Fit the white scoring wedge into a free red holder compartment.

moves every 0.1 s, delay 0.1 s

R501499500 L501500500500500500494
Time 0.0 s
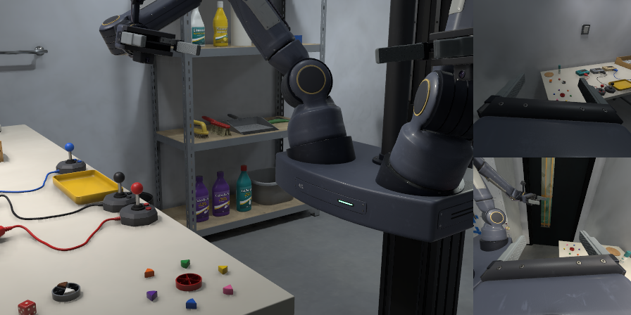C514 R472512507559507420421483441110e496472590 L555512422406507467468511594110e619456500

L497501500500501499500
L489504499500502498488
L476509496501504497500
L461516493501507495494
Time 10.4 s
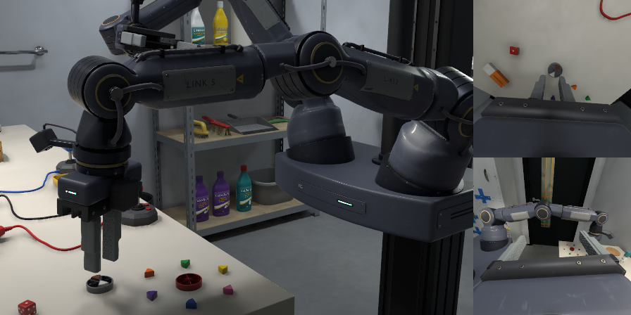C514 R472512507559507420421483441110e496471591 L457579411492600504542500591024e529518449

L502512500499501499497
L502515499
L502511500
L502506500
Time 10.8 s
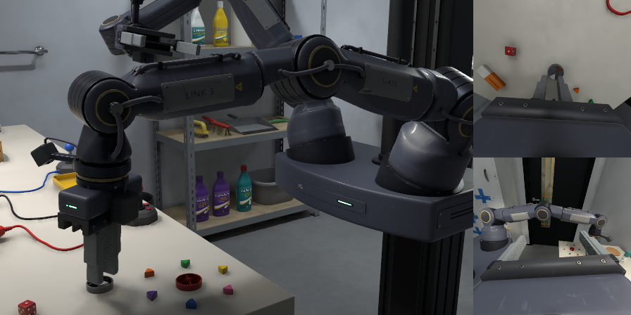C514 R472512507559507420421483441110e496472591 L457584410493600503542500591021e528519450

L502505501
L501503501
L501502500
L502501500
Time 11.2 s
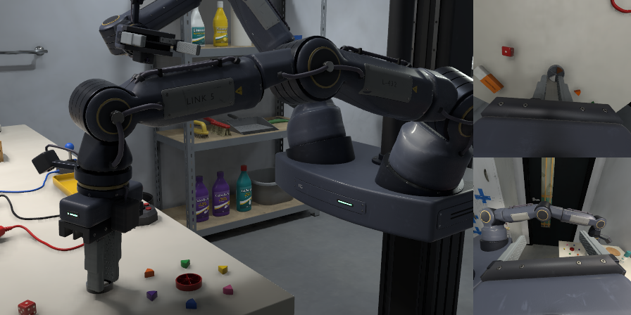C514 R472512507559507420421483441110e496471591 L457586411492600503543500591021e528519450

hold
hold
L501499501500500500497
hold
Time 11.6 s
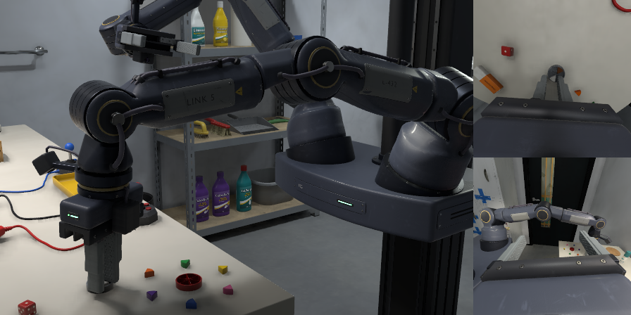C514 R472512507559507420421483441110e496471591 L457586411492600503542500591021e528519450

hold
L502500500500500500497
hold
L502499500500500500497
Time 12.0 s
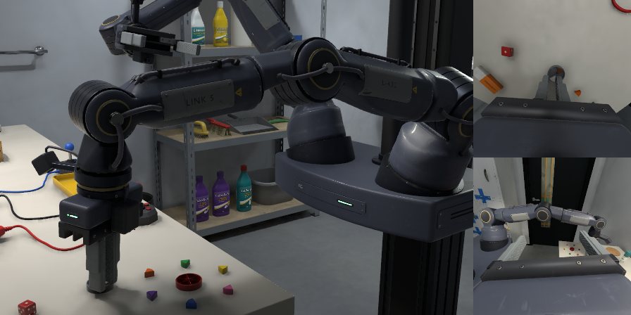C514 R472512507559507420421483441110e496472591 L457586411493600503542500591015e528520450

hold
L502499500500500500497
hold
hold
L501499501500500500496
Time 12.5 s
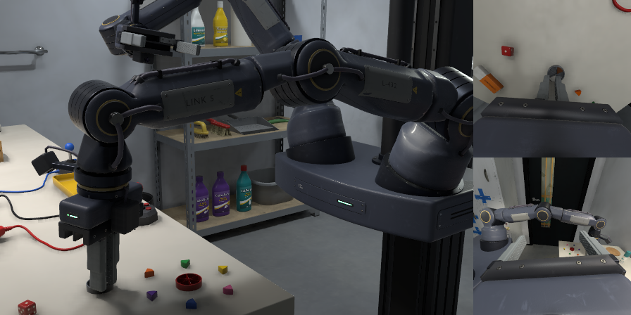C514 R472512507559507420421483441110e496472591 L457586410493600503542500591011e528520449

L501499501500500500508
hold
hold
hold
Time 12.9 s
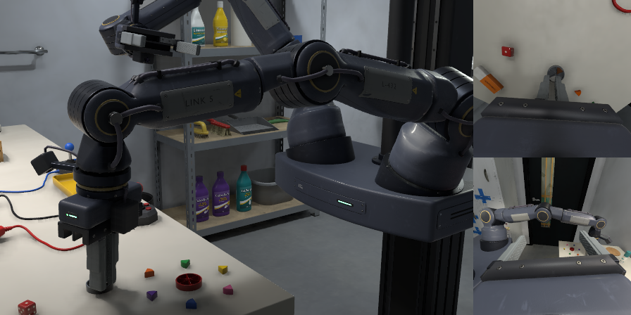C514 R472512507559507420421483441110e496472591 L457586410493600503542500591011e528521449

hold
hold
hold
L503500501
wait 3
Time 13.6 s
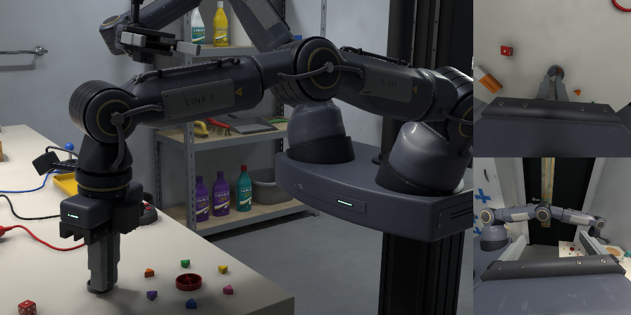C514 R472512507559507420421483441110e496471591 L457586411493600503542500591011e528520450

L502497500
L502494500
L501491500
L502489501
L508486501500499500500
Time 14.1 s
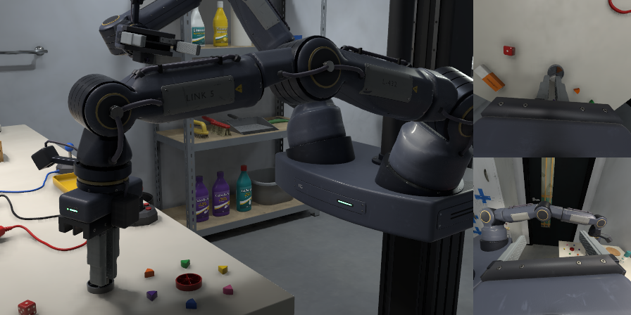C514 R472512507559507420421483441110e496472591 L457584411493600503542500591011e528519450

L514483501499497501500
L526485502500496500500
L536490502500496500500
L542494502500495500500
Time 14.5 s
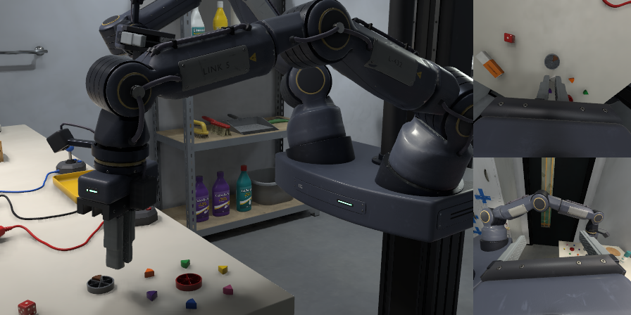C514 R472512507559507420421483441110e496471591 L464578411492600503539500592011e531506452

L545499503500494500500
L544505504500494499500
L538510503500495499500
L526512502500496499500
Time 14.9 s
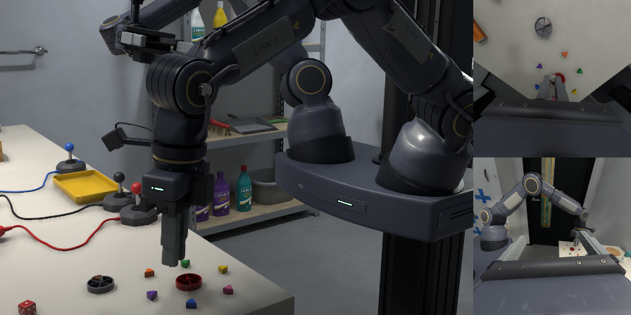C514 R472512507559507420421483441110e496472591 L482579412492600502531501595011e541488456

L515511501500497500500
L507508500500498500500
L503504500
hold
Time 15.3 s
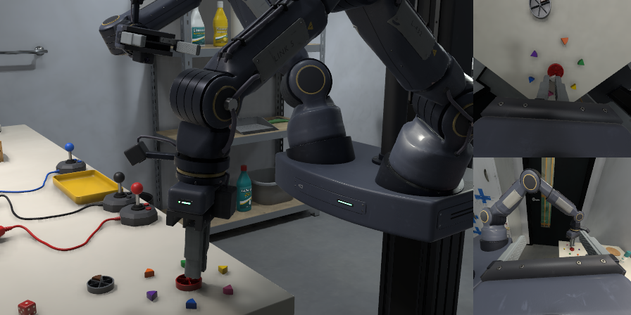C514 R472512506559507420421483441110e496472591 L488583412492600501527501596011e544485456

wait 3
L500499500
hold
L500500500
hold
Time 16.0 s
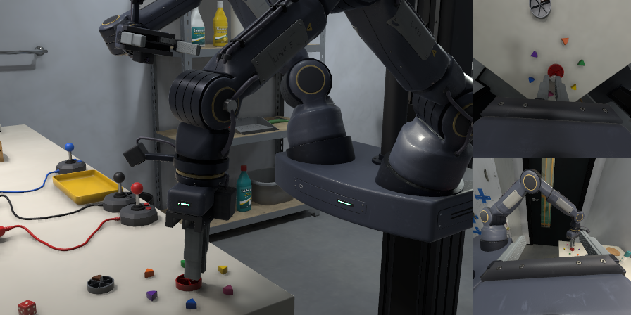C514 R472512507559507420421483441110e496472591 L487583412492600501527501596011e543485456

hold
L502500500500499500500
L502501500501498500500
L501502500
L501502500
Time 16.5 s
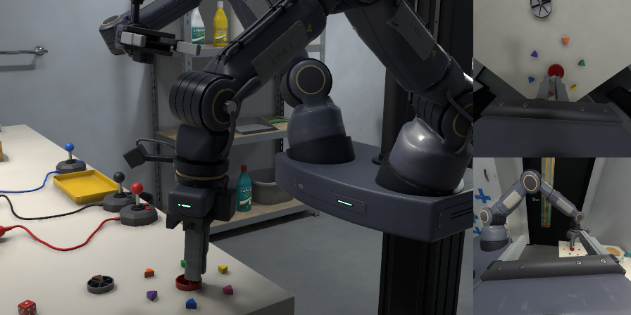C514 R472512507559507420421483441110e496472591 L487584412492600502526500597011e543486456

L501502501
L501501501
L501502501
L501502500
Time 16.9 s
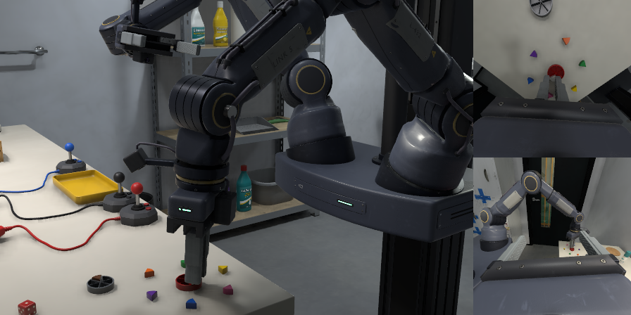C514 R472512507559507420421483441110e496472591 L487585412492600502526500597011e543486456

L501502500
L501502500
hold
hold
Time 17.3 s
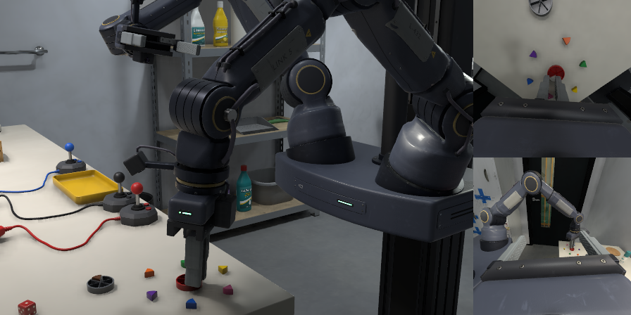C514 R472512507559507420421483441110e496472591 L487586412492600502526500597011e542487455

L500499500500500500510
hold
L501500500
hold
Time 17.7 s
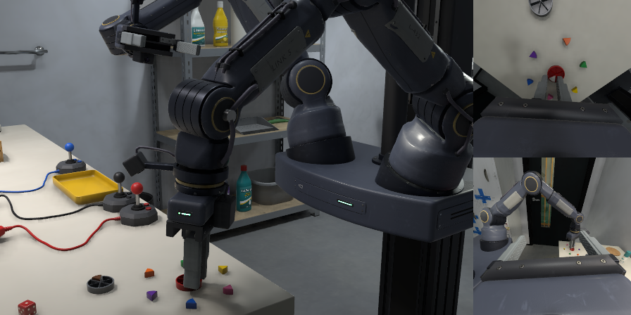C514 R472512506559507420421483441110e496472591 L487586412493600502526500597021e542487455

L501499500
L501496500
L501491500500500501517
L501487501500500503500
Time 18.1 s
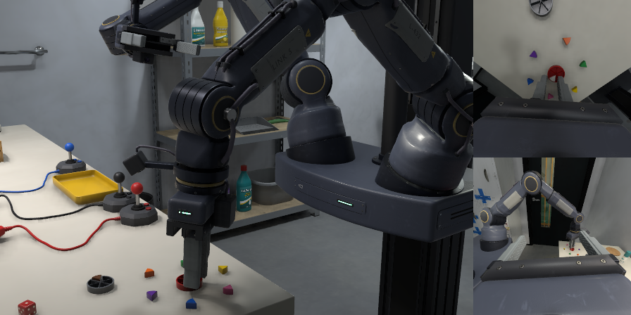C514 R472512506559507420421483441110e496472591 L487586412493600502526500597021e542487455

L502483501502500507520
L503477502504500515500
L506472502505500521500
L509469505506500524500
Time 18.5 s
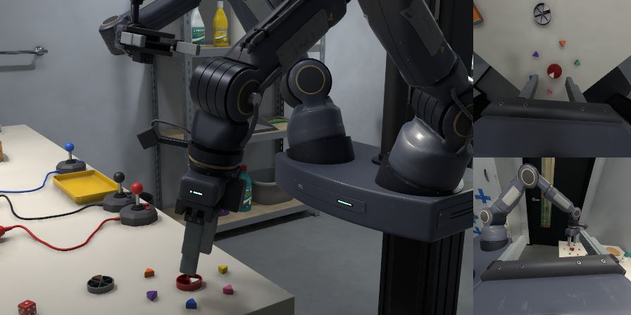C514 R472512507559507420421483441110e496472591 L488577413477597506526500597055e549481454

L512471508506500523500
L515472510507500524500
L516475511507500524500
L515480509506500524500
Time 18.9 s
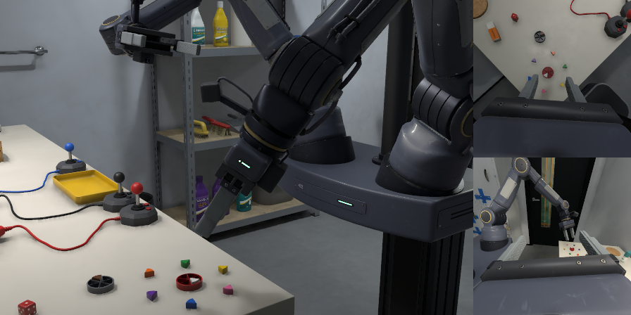C514 R472512507559507420421483441110e496472591 L493565416445583515525500597055e572470447

L512485508506500523500
L509489506505501518500
L506492503503501511500
L503496502501500505500
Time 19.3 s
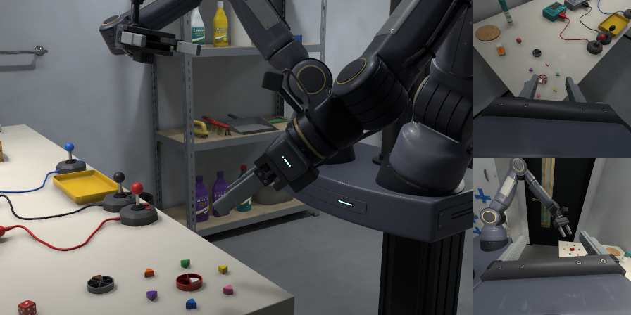C514 R472512506559507420421483441110e496472591 L497560419425562520526500597055e589470440

hold
hold
hold
hold
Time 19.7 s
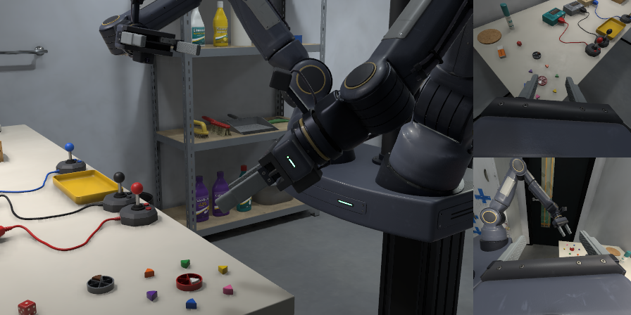C514 R472512506559507420421483441110e496472590 L498559419423560520525500597055e590470440

hold
hold
hold
hold
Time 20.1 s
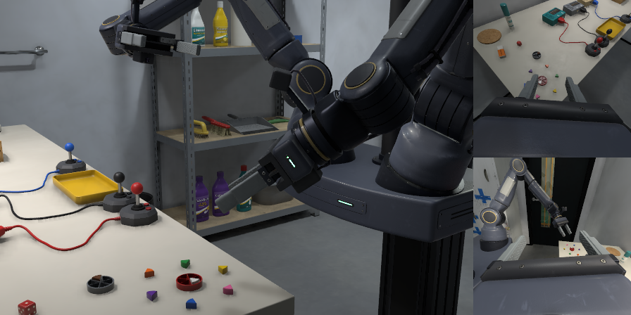C514 R472512506559507420421483441110e496472590 L498559419423560520525500597055e590470440

hold
hold
hold
hold
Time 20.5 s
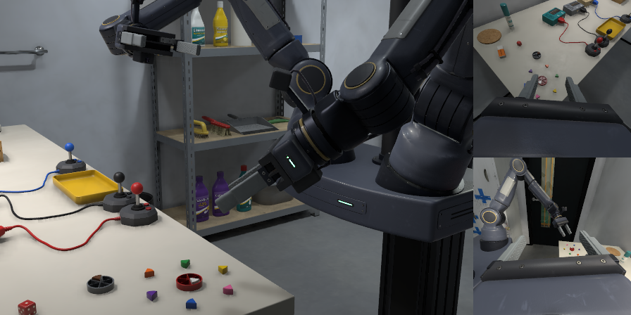C514 R472512506559507420421483441110e496472591 L498559419423560520525500597055e590470440

done
